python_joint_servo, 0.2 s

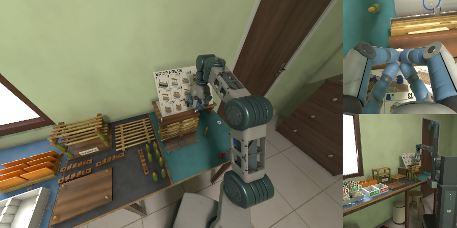R joints -1 -40 25 63 3 91 -47, 554 281 246, 0 0 -100, 9 100 0, 9, tips 0 -15 155, 14 0 155, 0 14 155, -15 0 155. Torso joints 595. Base. Head 25 45. Camera 14 198 707, 64 30 -71, 42 -91 0
arm.servo_j([-0.017, -0.693, 0.442, 1.107, 0.052, 1.594, -0.820])
arm.gripper.move(0.009)
arm.move_thumb(0.000, -0.015, 0.155)
arm.move_index(0.014, 0.000, 0.155)
arm.move_middle(0.000, 0.014, 0.155)
arm.move_ring(-0.015, 0.000, 0.155)
torso.move(0.595)
base.move(0.000, 0.000, 0.000)
head.move(0.437, 0.784)

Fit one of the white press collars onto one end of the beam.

arm.servo_j([-0.001, -0.714, 0.446, 1.127, 0.050, 1.570, -0.815])
arm.gripper.move(0.000)
arm.move_thumb(0.000, 0.007, 0.140)
arm.move_index(-0.019, 0.000, 0.129)
arm.move_middle(0.000, -0.019, 0.129)
arm.move_ring(0.018, 0.000, 0.129)
